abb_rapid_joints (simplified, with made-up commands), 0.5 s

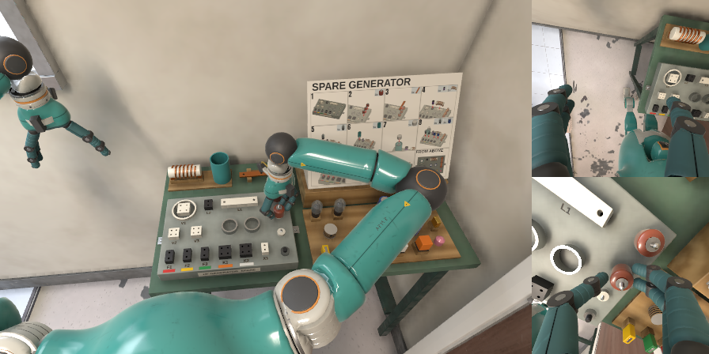R joints 108 90 -66 126 -77 89 -60, 420 -257 892, 0 1 -100, 53 -85 0, 33, tips 0 -25 146, 12 24 147, -12 25 146. L joints 147 71 -84 85 -62 110 -40, 507 216 1109, 0 0 -100, 0 -100 0, 126, tips 0 75 145, 12 -74 147, -12 -74 147. Torso joints 360. Base. Camera -87 -134 1621, 65 -11 -75, -18 -98 -1
T_ROB_R: MoveAbsJ [107.5,90.0,-66.4,125.9,-76.9,89.3,-60.2], v10, fine, tool0;
T_ROB_R: g_MoveTo 32.7;
T_ROB_R: Set_thumb [0.0,-25.4,145.6];
T_ROB_R: Set_index [11.5,24.1,146.9];
T_ROB_R: Set_middle [-11.5,24.7,146.4];
T_ROB_L: MoveAbsJ [147.0,70.7,-83.9,84.5,-62.0,109.5,-40.4], v10, fine, tool0;
T_ROB_L: g_MoveTo 126.1;
T_ROB_L: Set_thumb [0.0,75.1,145.4];
T_ROB_L: Set_index [11.5,-74.0,146.6];
T_ROB_L: Set_middle [-11.5,-74.0,146.6];
Set_torso [359.7];
Set_base [0.0,0.0,0.0];

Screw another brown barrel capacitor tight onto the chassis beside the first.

T_ROB_R: MoveAbsJ [104.3,90.1,-63.0,126.1,-77.2,90.0,-125.9], v30, fine, tool0;
T_ROB_R: g_MoveTo 32.4;
T_ROB_R: Set_thumb [0.0,-25.5,145.5];
T_ROB_R: Set_index [11.5,24.0,147.0];
T_ROB_R: Set_middle [-11.5,24.8,146.4];
T_ROB_L: MoveAbsJ [146.9,70.7,-84.0,84.6,-62.1,109.4,-40.4], v10, fine, tool0;
Set_torso [360.9];
